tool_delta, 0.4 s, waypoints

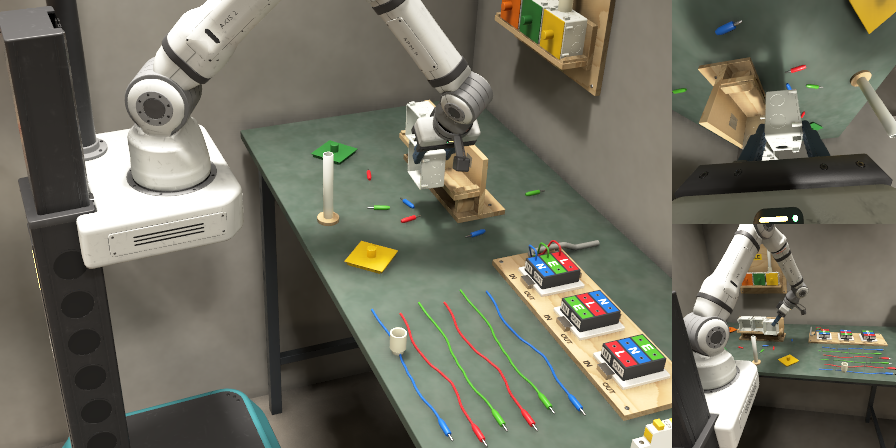R 185 867 1608, -17 80 58, -96 -1 -27, 48. Base. Camera 1015, 0 54 84, 100 0 0

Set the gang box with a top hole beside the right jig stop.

R507496506499499494495
